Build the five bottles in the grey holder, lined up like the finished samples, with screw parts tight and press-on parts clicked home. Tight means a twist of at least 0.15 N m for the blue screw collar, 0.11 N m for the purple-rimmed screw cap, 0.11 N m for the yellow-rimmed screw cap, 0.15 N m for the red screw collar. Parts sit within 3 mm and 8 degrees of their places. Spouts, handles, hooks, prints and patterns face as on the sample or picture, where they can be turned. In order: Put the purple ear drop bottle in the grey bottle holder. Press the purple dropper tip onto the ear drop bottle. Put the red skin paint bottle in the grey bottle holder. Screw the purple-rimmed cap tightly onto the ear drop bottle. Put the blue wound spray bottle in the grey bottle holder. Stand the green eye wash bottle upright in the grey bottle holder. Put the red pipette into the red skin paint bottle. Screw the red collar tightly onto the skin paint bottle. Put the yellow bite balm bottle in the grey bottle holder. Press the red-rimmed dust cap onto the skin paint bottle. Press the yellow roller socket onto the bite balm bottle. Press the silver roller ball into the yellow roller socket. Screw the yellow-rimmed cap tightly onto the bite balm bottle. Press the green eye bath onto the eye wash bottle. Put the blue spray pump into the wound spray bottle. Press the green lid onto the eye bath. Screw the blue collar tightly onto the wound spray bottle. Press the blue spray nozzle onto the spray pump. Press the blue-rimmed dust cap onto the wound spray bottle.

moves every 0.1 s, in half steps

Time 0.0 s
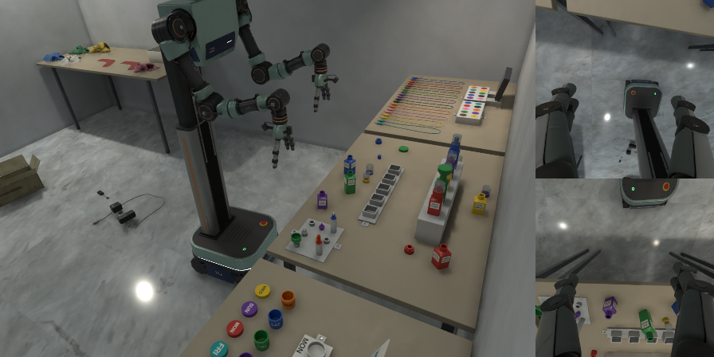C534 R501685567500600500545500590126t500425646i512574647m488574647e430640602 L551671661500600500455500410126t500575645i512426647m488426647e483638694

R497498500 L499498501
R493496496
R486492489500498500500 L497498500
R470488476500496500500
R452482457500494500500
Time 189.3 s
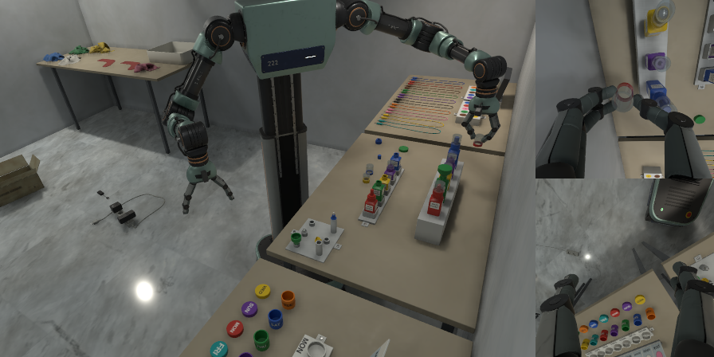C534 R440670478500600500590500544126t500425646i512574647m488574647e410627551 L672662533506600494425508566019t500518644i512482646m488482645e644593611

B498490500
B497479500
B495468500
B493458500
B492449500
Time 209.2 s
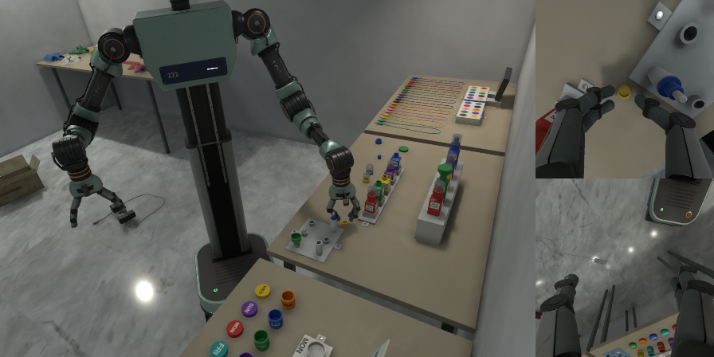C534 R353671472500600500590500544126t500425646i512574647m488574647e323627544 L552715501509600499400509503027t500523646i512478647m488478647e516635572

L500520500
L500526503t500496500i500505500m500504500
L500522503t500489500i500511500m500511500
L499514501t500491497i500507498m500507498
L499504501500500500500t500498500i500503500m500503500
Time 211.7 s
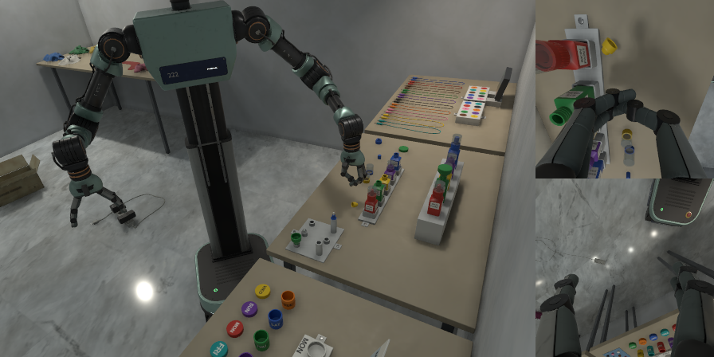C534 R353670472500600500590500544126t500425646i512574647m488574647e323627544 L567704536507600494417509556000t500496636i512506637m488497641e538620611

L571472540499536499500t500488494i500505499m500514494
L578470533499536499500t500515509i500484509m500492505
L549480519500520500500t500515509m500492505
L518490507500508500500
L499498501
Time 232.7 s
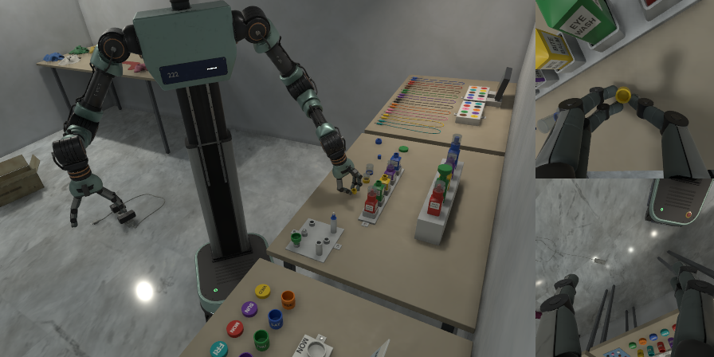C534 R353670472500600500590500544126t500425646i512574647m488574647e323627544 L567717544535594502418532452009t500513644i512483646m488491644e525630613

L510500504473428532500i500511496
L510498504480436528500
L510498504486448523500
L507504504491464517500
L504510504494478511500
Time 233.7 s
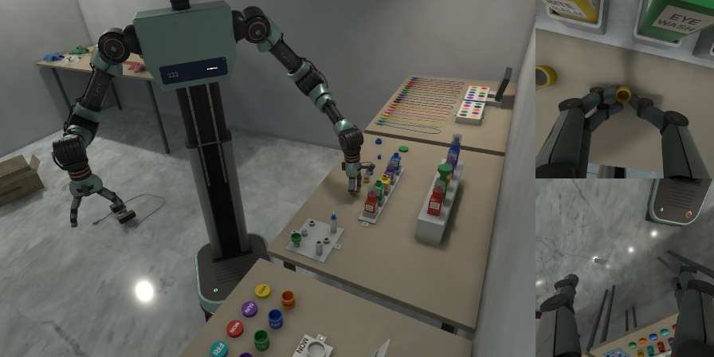C534 R353671472500600500590500544126t500425646i512574647m488574647e323627544 L570721545508600496461500408009t500513644i512483646m488491644e533625610

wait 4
L499498501
hold
Lt500495499
hold
hold
Lt500497499i500505498
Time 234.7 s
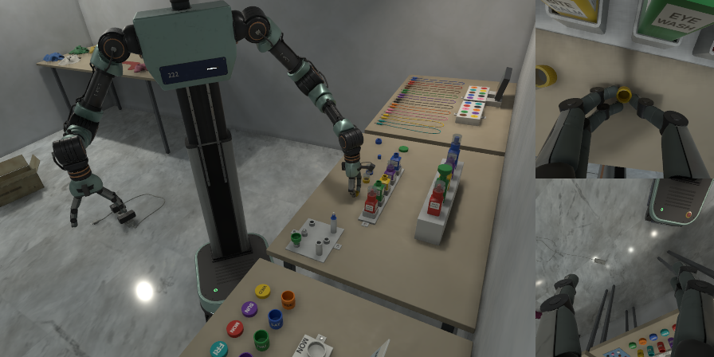C534 R353670472500600500590500544126t500425646i512574647m488574647e323627544 L569721545508600496461500408010t500514645i512484646m488491644e533625610

Lt500499499i500499500
Lt500501499i500498500m500498500
Lt500502499i500497500m500497500
Lt500504500i500497500m500495500
Lt500506500i500495500m500492501
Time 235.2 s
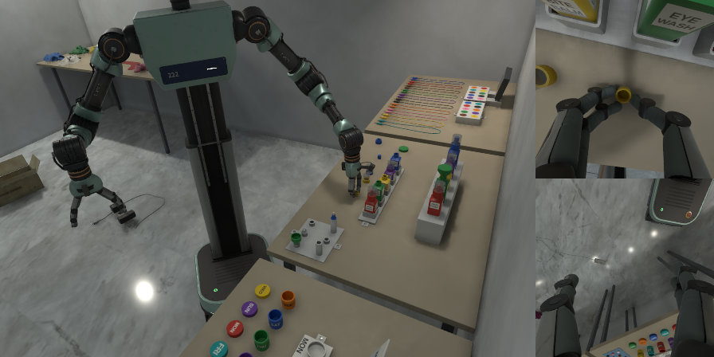C534 R353670472500600500590500544126t500425646i512574647m488574647e323627544 L569721545508600496461500408014t500516644i512480646m488489644e533625610

Lt500506501i500497500m500492502
Li500499500m500493502
hold
Lm500497501
Lt500501500
hold
Lm500499500
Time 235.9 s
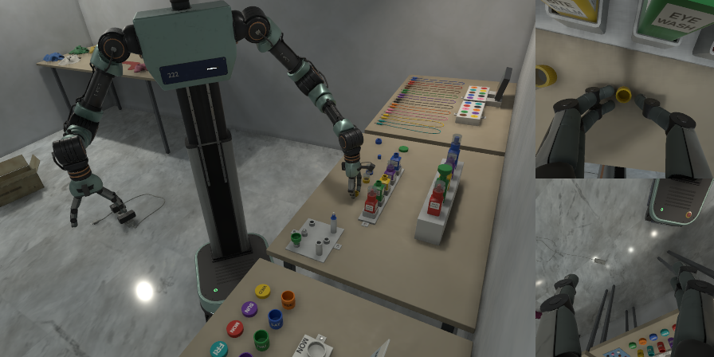C534 R353670472500600500590500544126t500425646i512574647m488574647e323627544 L569721545508600496461500408027t500522645i512478646m488479646e533625610

hold
hold
L497484503
L497472503
L500464500506494503500i500501500
L504466499510490504500
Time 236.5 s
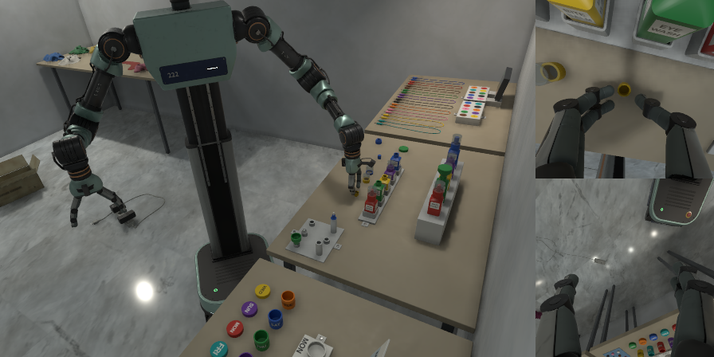C534 R353670472500600500590500544126t500425646i512574647m488574647e323627544 L569715545507600499463501407027t500523645i512478646m488478646e535623612

L507478496513488507500
L508494494513486507500
L504502496510488504500
L503502497506494503500
L501500501504498501500
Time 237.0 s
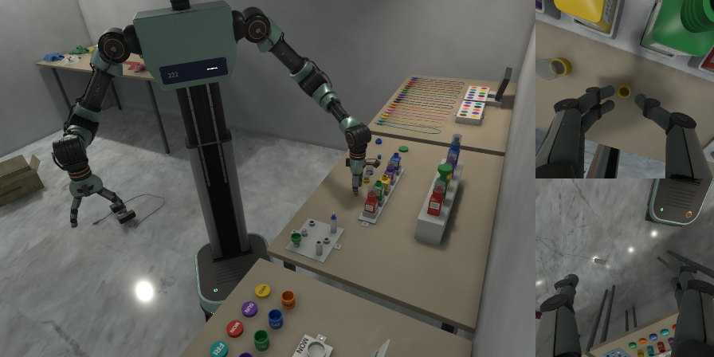C534 R353671472500600500590500544126t500425646i512574647m488574647e323627544 L571714544502600508472508404027t500523645i512478646m488478646e535624605

hold
L497498503500500500500
L499498501
hold
hold
L500504500
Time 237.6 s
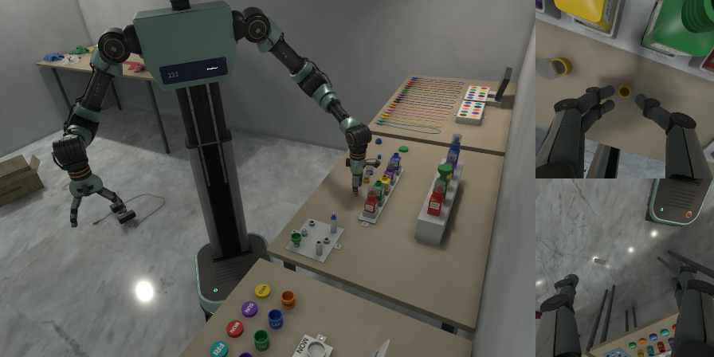C534 R353670472500600500590500544126t500425646i512574647m488574647e323627544 L571714544502600508472509404027t500523645i512478646m488478646e535625604

L500512500499500499500
L500520500
L499526501t500496500i500503500m500504500
L499522501t500489500i500511500m500511500
L499514501t500492497i500506498m500506498
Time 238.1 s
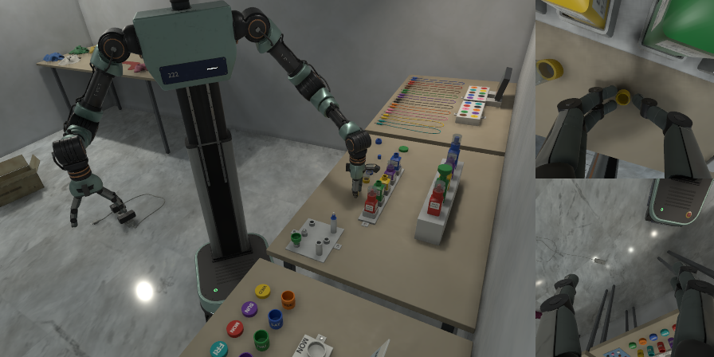C534 R353670472500600500590500544126t500425646i512574647m488574647e323627544 L571720544503600508472508404020t500519645i512481646m488482647e533627601

Lt500498500i500502500m500502500
Lt500497499i500502499m500503499
Lt500484494i500513496m500514496
Lt500471485i500523491m500523490
Lt500468480i500526488m500527487
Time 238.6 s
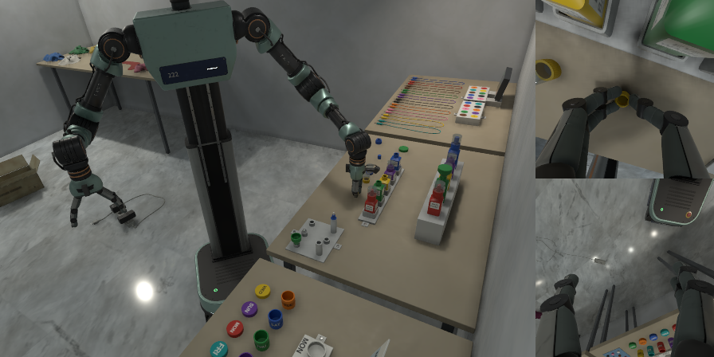C534 R353670472500600500590500544126t500425646i512574647m488574647e323627544 L571720544503600508472508404008t500513644i512489645m488486646e532627601

Li500523488m500527486
Li500521489
hold
L500496503m500528485
L501486501
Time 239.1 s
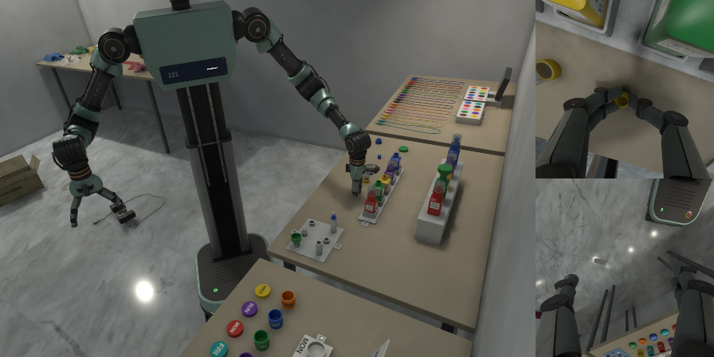C534 R353670472500600500590500544126t500425646i512574647m488574647e323627544 L571720544503600508472508404007t500512643i512489645m488485646e532627601

L501472501
L507448501
L520428503501502499500
L542422503
L564426502503500500500
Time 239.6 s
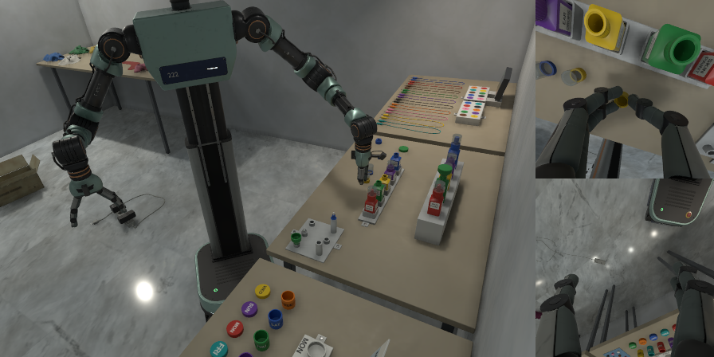C534 R353670472500600500590500544126t500425646i512574647m488574647e323627544 L576706544504600508471509405007t500512643i512489645m488485646e540620606

L579440500503500500500
L585454500503502500500
L575470502t500471482m500529485
L559484503
L537496503
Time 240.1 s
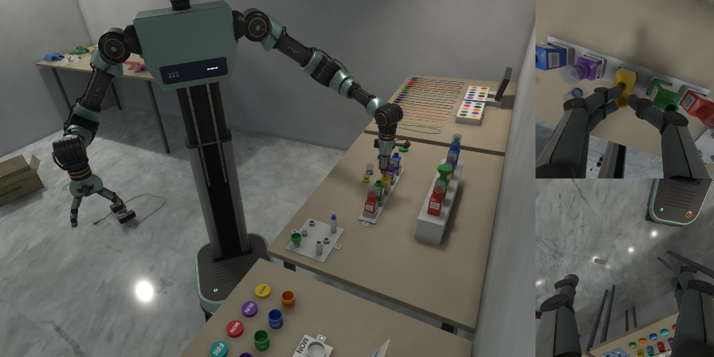C534 R353670472500600500590500544126t500425646i512574647m488574647e323627544 L597696544503599510470511405007t500512643i512489645m488485646e548613598

L518504501
L507504501
L500502503
hold
hold
hold
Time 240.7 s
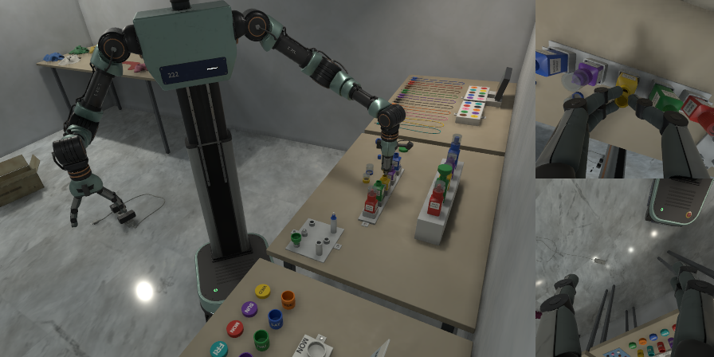C534 R353670472500600500590500544126t500425646i512574647m488574647e323627544 L599697545504599510470511405007t500512643i512489645m488485646e547614596

L497502503
L497506503503500500500
L496512501
L497516500
L499518501500502500500
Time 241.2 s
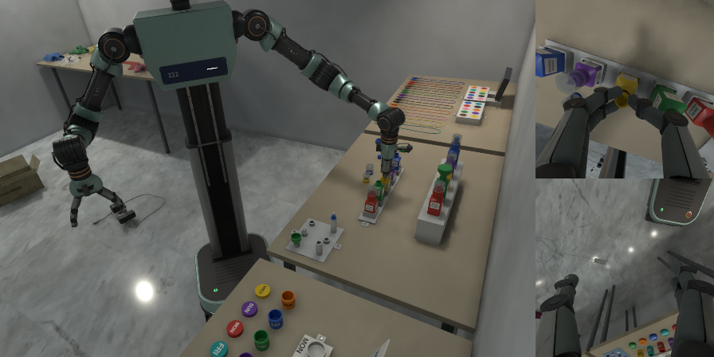C534 R353670472500600500590500544126t500425646i512574647m488574647e323627544 L599700545504599512470512405007t500512643i512489645m488485646e546615594

L497518503
L497524503
L499530504t500472483i500521490m500530484
L500532503t500471482i500522489m500527487
L500534503
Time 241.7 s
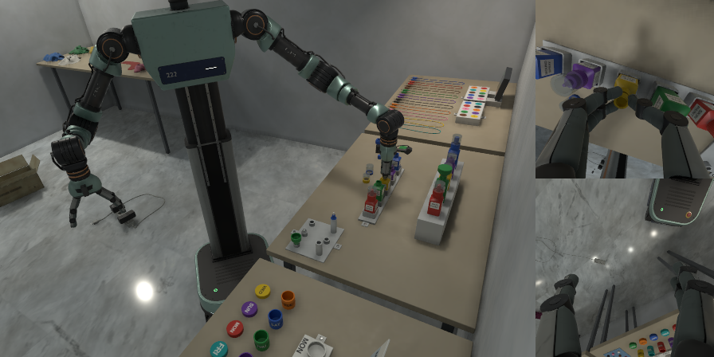C534 R352671472500600500590500544126t500425646i512574647m488574647e324627544 L598701544504599512470513406007t500511643i512489644m488485646e545617591

hold
L499530504
hold
hold
L499520504t500467478i500526488m500531484
L499512504t500473483i500521491m500526488
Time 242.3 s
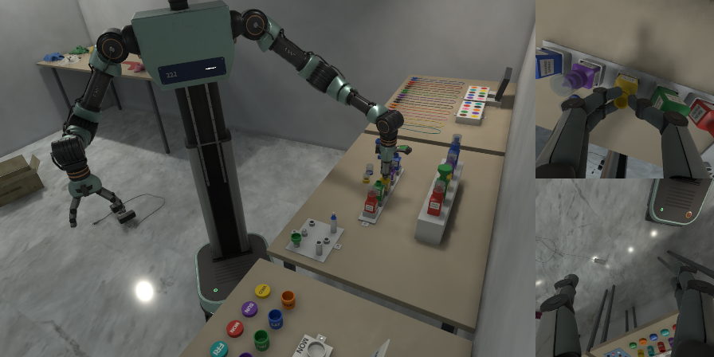C534 R352671472500600500590500544126t500425646i512574647m488574647e324627544 L598702544505599512470513406007t500511643i512489643m488485646e545617591

L500504506t500490496i500508498m500509497
L500500506t500501500i500499500m500499500
L500500506t500502500i500498500m500499500
Lt500503500i500497500m500498500
hold
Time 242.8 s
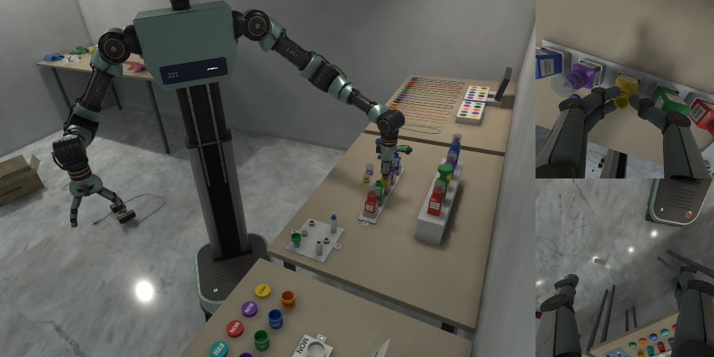C534 R353670472500600500590500544126t500425646i512574647m488574647e323627544 L599702545503599512470512406013t500515643i512486644m488482647e545616593

Li500499500m500499500
hold
L499496501
L500486503493500501500
L499478504486500503500
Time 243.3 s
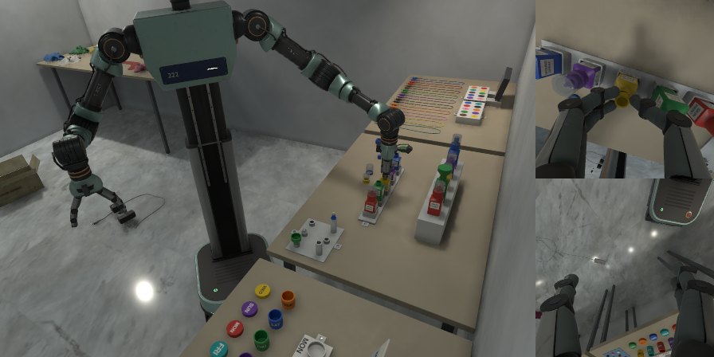C534 R353670472500600500590500544126t500425646i512574647m488574647e323627544 L599700545503600508469509405015t500515643i512485644m488481647e546615594

L497474506484500504500i500501500
L496478504487500504500m500499500
L497486503492500503500t500503501i500498501
L497494500t500504502i500496502
Lt500505502i500495502m500499500
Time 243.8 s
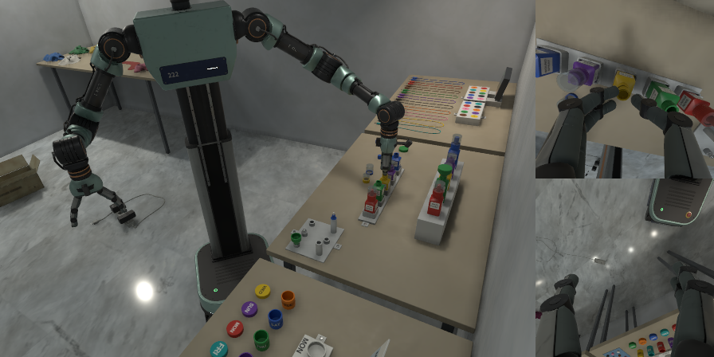C534 R353670472500600500590500544126t500425646i512574647m488574647e323627544 L598697545501600501469501405019t500518645i512483645m488481647e549610601

Lt500499501i500500502m500505500
Lt500496501i500503501
Lt500495500m500506500
Lt500495500i500505500m500506500
Lt500495500i500505500m500505500
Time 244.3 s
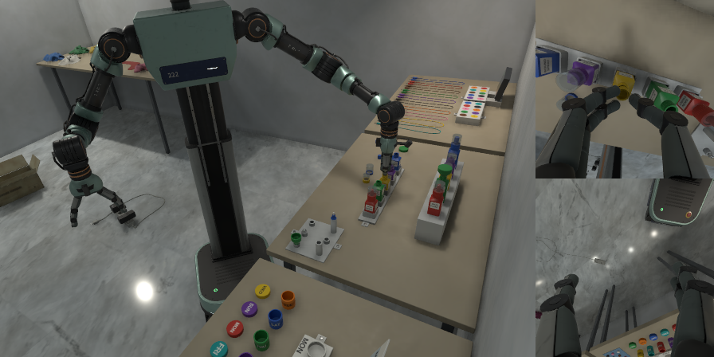C534 R353670472500600500590500544126t500425646i512574647m488574647e323627544 L598697545500600501469501405010t500514646i512486647m488487647e549610601

Lt500495498i500504498m500504498
Lt500482491i500514494m500514494
Lt500499500i500502500m500501500
Lt500504503
Lt500507504
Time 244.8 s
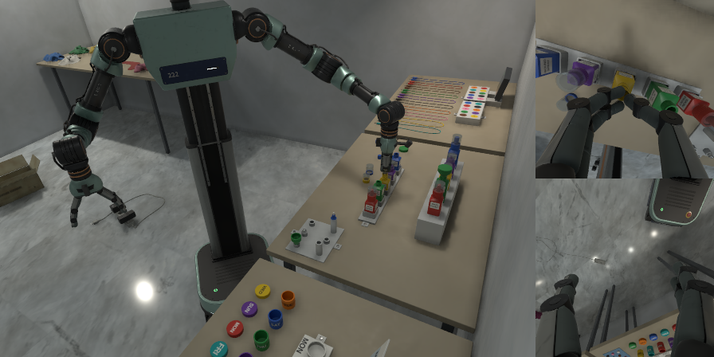C534 R353670472500600500590500544126t500425646i512574647m488574647e323627544 L598697545500600501469501405000t500509645i512492646m488492646e549610601

Li500498501
L499504501
L499510501
L499518501
L499526501i500499501
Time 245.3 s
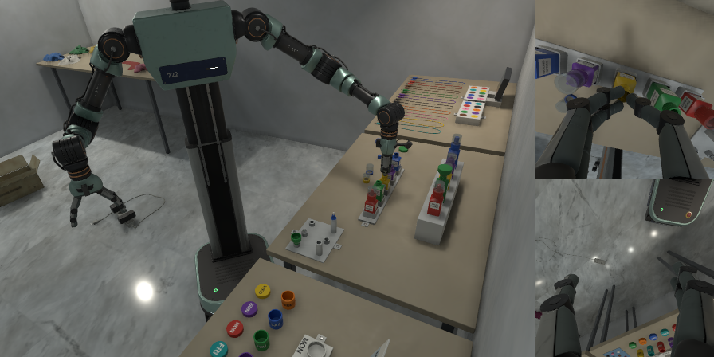C534 R353670472500600500590500544126t500425646i512574647m488574647e323627544 L598698545501600501469501405001t500511646i512492645m488492645e549611600

L499528501
L497532500i500497502m500497502
L497532500i500496503
Li500495503m500496503
Lt500501500m500496504
Li500495504m500495504
L496530501t500506500i500489504m500490504
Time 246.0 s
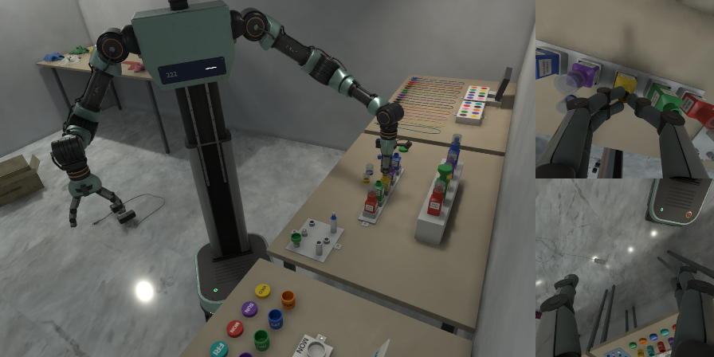C534 R352671472500600500590500544126t500425646i512574647m488574647e324627544 L598698545502600501469502405001t500511645i512493645m488492645e548612599

L497520500t500506500i500488504m500488504
L496506499t500507500i500485504m500486504
L483484494499504501500i500484504m500484504
L465464484499512501500i500485503m500486503
L438466469499524501500i500494501m500495501
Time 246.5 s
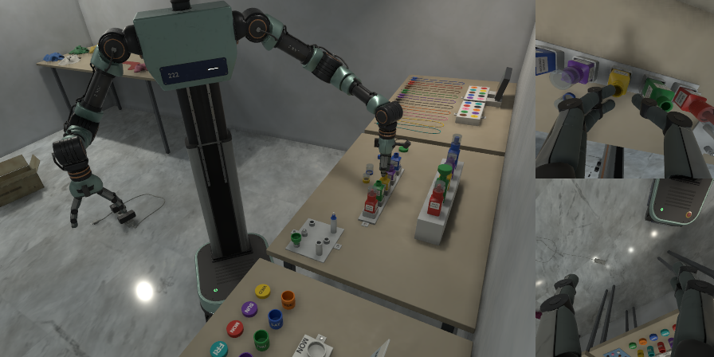C534 R353670471500600500590500544126t500425646i512574647m488574647e323627544 L595695542501600501465501406025t500519645i512477649m488477649e549610603

L415482455499532501500i500504498m500504498
L410498449500536500500i500507498m500507498
L415504446500536500500i500506498
L425510450500536500500
L427514455499536501500
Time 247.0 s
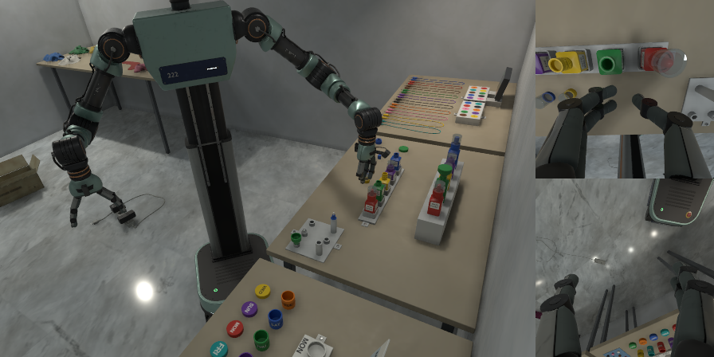C534 R353670472500600500590500544126t500425646i512574647m488574647e323627544 L575694530501600500440501420020t500519645i512481647m488481647e542619601

L429512457499536501500i500501500
L428512459500538500500
L431512459500538500500
L431512459500536500500
L429514457500536500500
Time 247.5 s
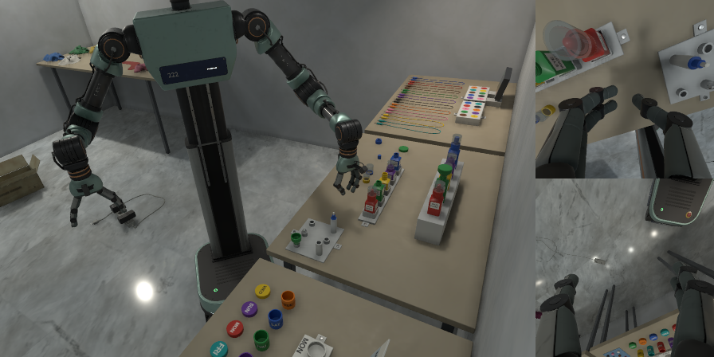C534 R353670472500600500590500544126t500425646i512574647m488574647e323627544 L557698519501600500417500445020t500519645i512482647m488482647e529630592

L431514459500536500500
L429514457500536500500
L427514455500536500500
L420516453500538500500
L420516453500536500500
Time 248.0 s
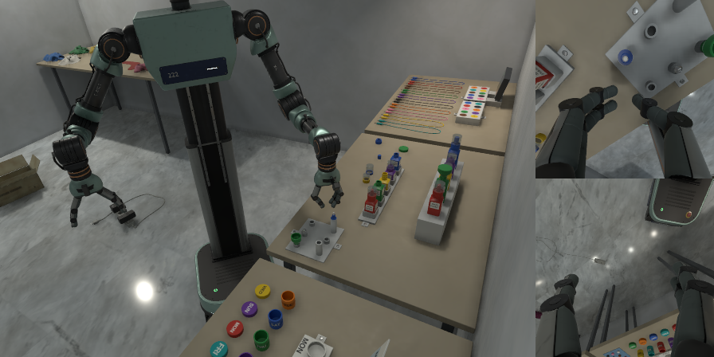C534 R353670472500600500590500544126t500425646i512574647m488574647e323627544 L535702505501600500402501480019t500519645i512482647m488482647e512639581

L421520452500532500500
L421522452499530501500
L434522459499520501500
L451520470500510500500
L468516482499506499500
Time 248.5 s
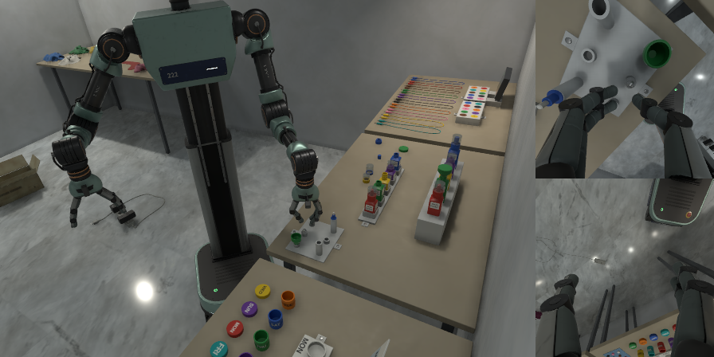C534 R353671472500600500590500544126t500425646i512574647m488574647e323627544 L516708493500600500400500502019t500519645i512482647m488482647e496640569

L483514491
hold
hold
hold
L500500503
hold
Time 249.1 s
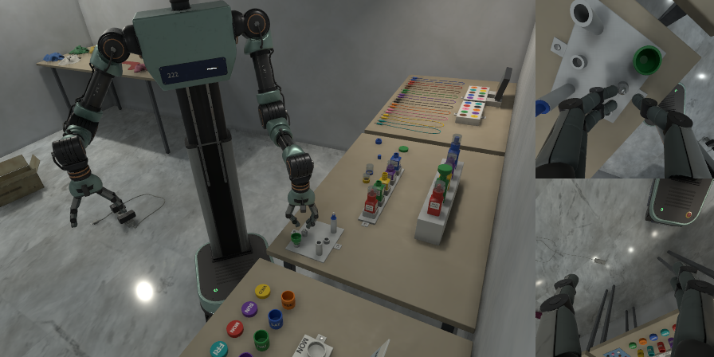C534 R353671472500600500590500544126t500425646i512574647m488574647e323627544 L514710491501600500400501503019t500519645i512482647m488482647e494640568

L500506503
L503514503501498501500
L503522503
L503528503t500496500i500504500m500505500
L501524501499500501500i500505500
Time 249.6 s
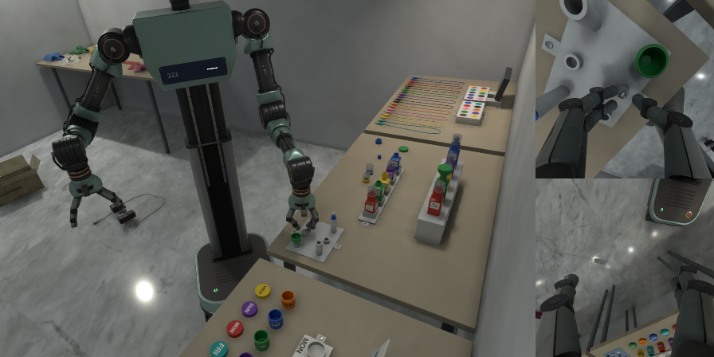C534 R353671472500600500590500544126t500425646i512574647m488574647e323627544 L514715491500600500400500502018t500518645i512483647m488483647e494640567

L500514503t500495500i500505500m500505500
L500506503t500495500i500505500m500505500
L500502503t500499500i500501500m500501500
Lt500498499i500503499m500503499
Lt500495498i500505498m500505498
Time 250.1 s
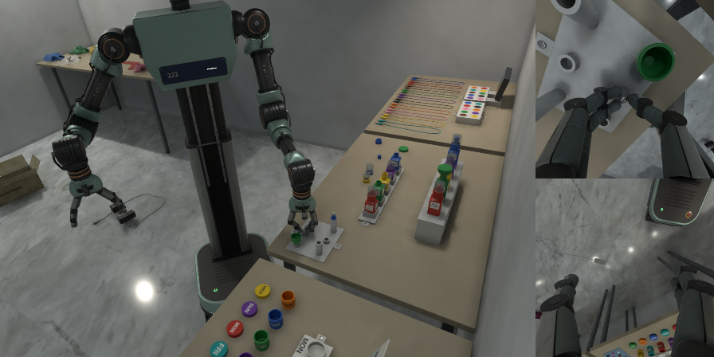C534 R353671472500600500590500544126t500425646i512574647m488574647e323627544 L514717491500600500400500502009t500513645i512487647m488488647e495639566

Lt500497498i500504498m500503498
Lt500499499
Lt500498499m500504498
Lt500497499i500504498
L500496503t500496498i500505498m500505498
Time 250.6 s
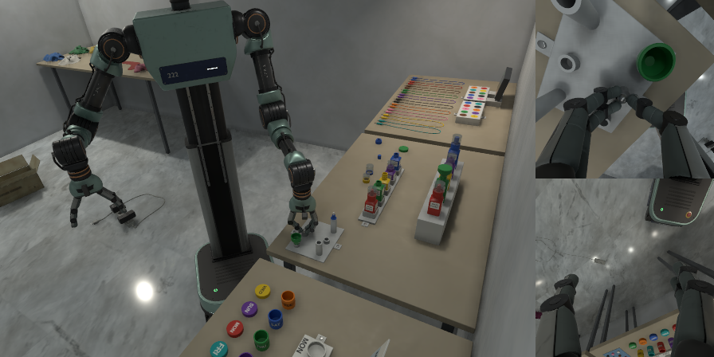C534 R353671472500600500590500544126t500425646i512574647m488574647e323627544 L515718491500600500400500502007t500512644i512487646m488488646e495639566

L501486504t500495498i500506498m500506498
L507474510500504500500
L530468530500510500500i500506498
L554466551500516500500t500495498
L572468567500520500500
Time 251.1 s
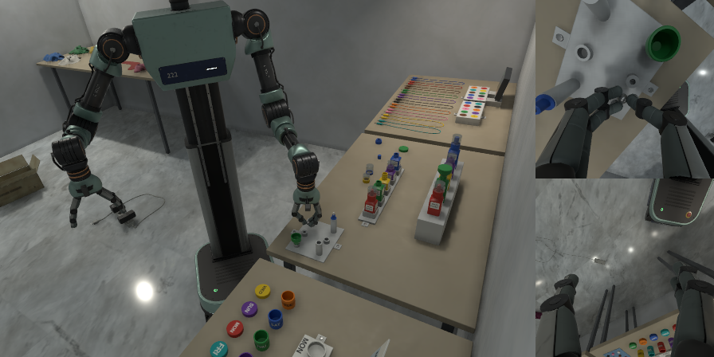C534 R352671472500600500590500544126t500425646i512574647m488574647e323627544 L520711497500600500400500509004t500511644i512489646m488490646e499641573

L580472575500526500500
L582474577500530500500
L580476572500530500500
L585476571500532500500
L585476568500534500500
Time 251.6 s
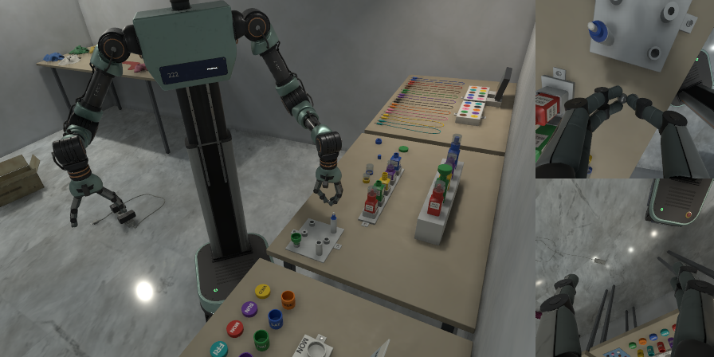C534 R353670472500600500590500544126t500425646i512574647m488574647e323627544 L542705516500600500406500535004t500511644i512489646m488490646e519636592

L592476567501536501500
L592476561501536501500
L593476557500534500500
L595476555500532500500
L596476551500530500500
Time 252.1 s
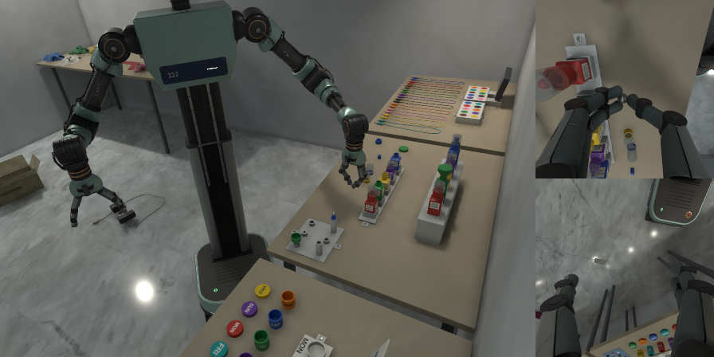C534 R353670472500600500590500544126t500425646i512574647m488574647e323627544 L564699531500600500421500561004t500511644i512489646m488490646e540620605

L600474547500530500500
L599478545500528500500
L593482543499522499500
L578488536499516499500
L562494528501510499500
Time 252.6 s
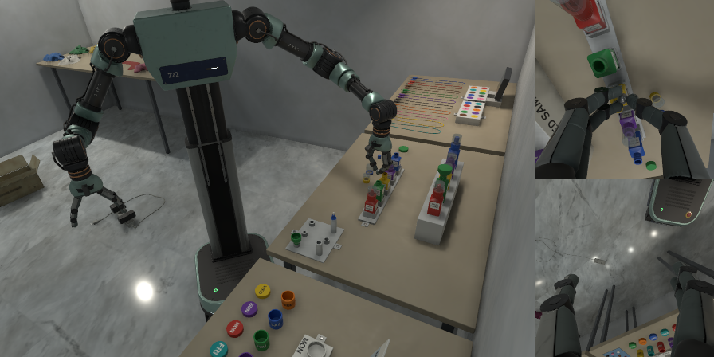C534 R353670472500600500590500544126t500425646i512574647m488574647e323627544 L592694544499600500439500579004t500511644i512489646m488490646e550608606

L542502520
L520508511
L506506506
L500500503
hold
hold
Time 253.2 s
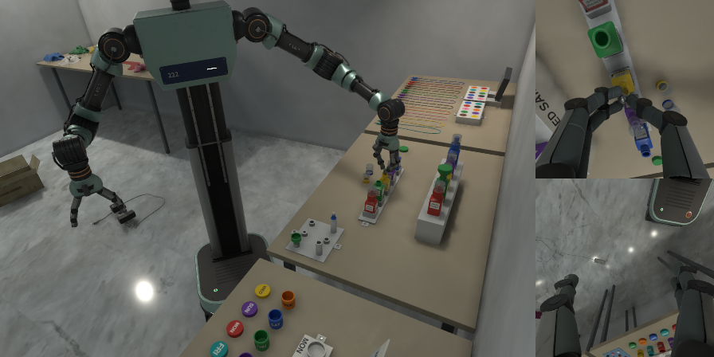C534 R353670472500600500590500544126t500425646i512574647m488574647e323627544 L598695547500600501440499580004t500511644i512489646m488490646e550608603

hold
L499502501499502499500
L499508501
L499510501
L497510500
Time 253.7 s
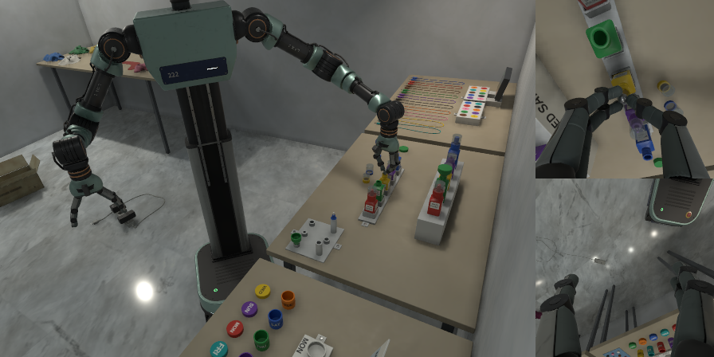C534 R353670472500600500590500544126t500425646i512574647m488574647e323627544 L598697546500600500441500580004t500511644i512489646m488490646e550609603

hold
hold
hold
L499494501t500496499i500504499m500502500
L499492501t500499500i500501500m500501500
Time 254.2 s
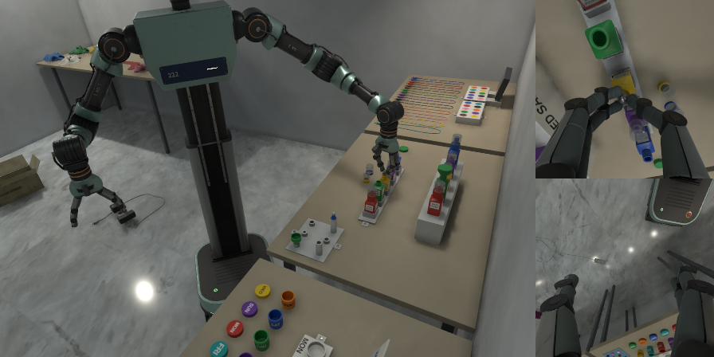C534 R353670472500600500590500544126t500425646i512574647m488574647e323627544 L598698546500600500441500580004t500511644i512489646m488490646e549610602

L499492501t500501500i500499500m500499500
Lt500502500i500498500m500498500
Lt500503500i500497500m500496500
L500498503t500503500i500497500
Li500497500m500496500
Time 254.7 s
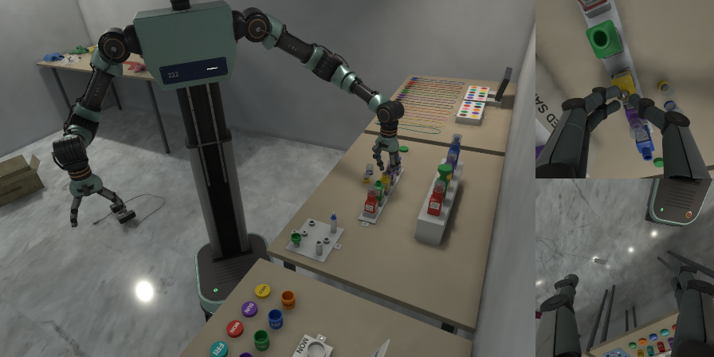C534 R353670472500600500590500544126t500425646i512574647m488574647e323627544 L598697546500600500441500580012t500515644i512485647m488486646e550609603

L499498501t500503501i500497500m500497500
Lt500503501m500497500
hold
hold
L497498500
Lt500501500
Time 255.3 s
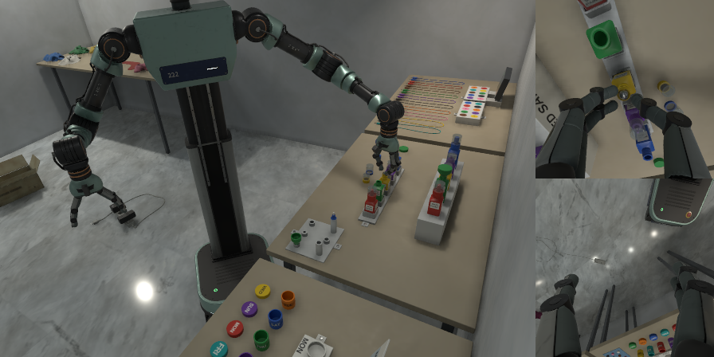C534 R353670472500600500590500544126t500425646i512574647m488574647e323627544 L598697546500600500441500580017t500518645i512483647m488483646e550610603

hold
hold
L499486501
L499474504t500505500i500495500m500495500
L493462516499494499500t500510500i500490500m500489500
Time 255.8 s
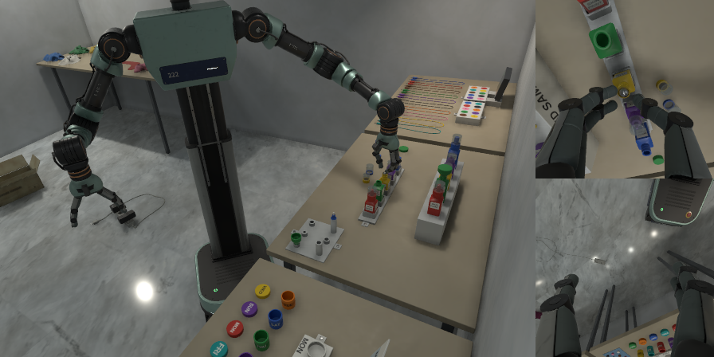C534 R353670472500600500590500544126t500425646i512574647m488574647e323627544 L598694546500600500440500580023t500521645i512481647m488481646e551608604

L484458530499486499500
L474480548497476497500
L467512561496470499500
L463532565496466499500
L467538558496468499500
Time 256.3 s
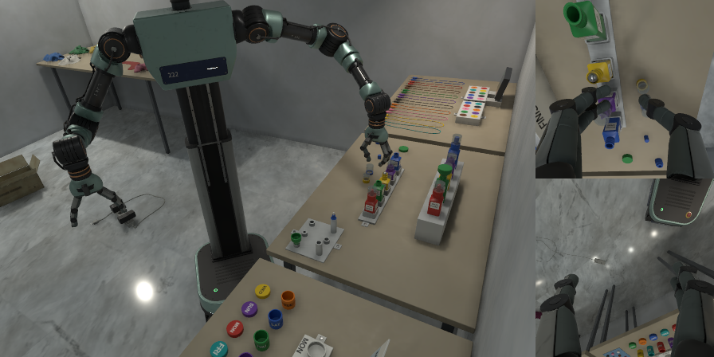C534 R353670472500600500590500544126t500425646i512574647m488574647e323627544 L591695560503600498422504563038t500528645i512473647m488472646e557589616

L472544551499468499500
L477548545499472499500
L482548535497478497500
L487544524499484499500
L493532510499492499500
